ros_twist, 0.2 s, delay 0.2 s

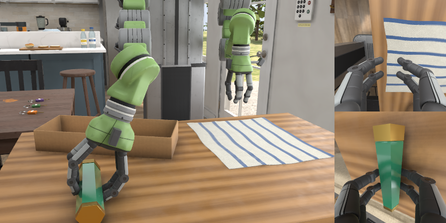R 707 -363 26, 15 -39 -91, -4 91 -40, 39, tips 18 -28 146, 18 27 146, -18 27 146, -18 -28 147. L 293 135 89, 0 0 -100, 100 1 0, 30, tips 18 23 147, 18 -23 147, -18 -23 147, -18 23 147. Base. Camera 1270 -330 340, -94 20 -28, 21 98 0

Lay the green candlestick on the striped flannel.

right_twist: {linear: {x: -0.020, y: 0.024, z: 0.189}, angular: {x: 0.01, y: 0.01, z: 0.35}}
right_gripper: {position: 0.024}
right_thumb: {thumb_x: 0.000, thumb_y: 0.000, thumb_z: 0.000}
right_index: {index_x: 0.000, index_y: 0.000, index_z: 0.000}
right_middle: {middle_x: 0.000, middle_y: 0.000, middle_z: 0.000}
right_ring: {ring_x: 0.000, ring_y: 0.000, ring_z: 0.000}
left_twist: {linear: {x: 0.000, y: 0.000, z: 0.000}, angular: {x: 0.00, y: 0.00, z: 0.00}}
left_gripper: {position: 0.030}
left_thumb: {thumb_x: 0.000, thumb_y: 0.000, thumb_z: 0.000}
left_index: {index_x: 0.000, index_y: 0.000, index_z: 0.000}
left_middle: {middle_x: 0.000, middle_y: 0.000, middle_z: 0.000}
left_ring: {ring_x: 0.000, ring_y: 0.000, ring_z: 0.000}
cmd_vel: {linear: {x: 0.000, y: 0.000}, angular: {z: 0.00}}
